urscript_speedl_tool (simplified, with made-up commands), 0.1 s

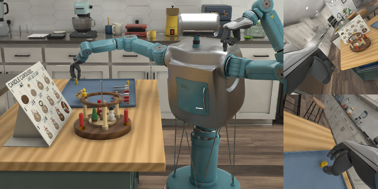R -426 573 2239, 1 100 0, -69 0 72, 33, tips 15 23 124, 24 71 126, 6 71 125. L 335 246 1410, -24 97 -10, 89 26 38, 0, tips 21 -44 80, 17 -47 124, 6 -43 74. Base. Camera 626, 0 30 96, 100 0 0

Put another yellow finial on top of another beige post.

right: speedl(in_tool([-0.001, 0.000, 0.083, 0.00, 0.00, 0.00]), a=5)
right: rq_move(169)
right: set_thumb([0.000, 0.000, 0.000])
right: set_index([0.000, 0.000, 0.000])
right: set_middle([0.000, 0.000, 0.000])
left: speedl(in_tool([0.000, 0.000, 0.000, 0.00, 0.00, 0.00]), a=5)
left: rq_move(255)
left: set_thumb([0.000, 0.000, 0.000])
left: set_index([0.000, 0.000, 0.000])
left: set_middle([0.000, 0.000, 0.000])
set_base([0.000, 0.000, 0.00])
